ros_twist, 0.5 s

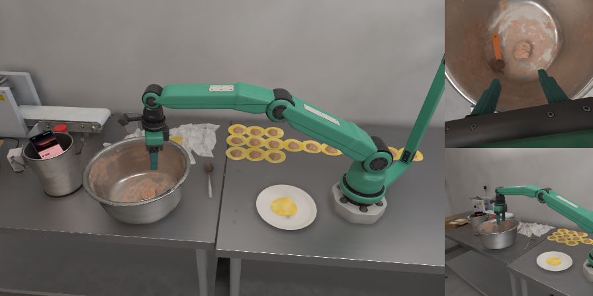R 446 501 190, 10 11 -99, 90 -43 4, 65. Camera -291 827 822, 61 -50 -61, -64 -77 -1

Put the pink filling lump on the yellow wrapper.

twist: {linear: {x: 0.003, y: 0.004, z: -0.001}, angular: {x: 0.00, y: -0.01, z: -0.02}}
gripper: {position: 0.065}
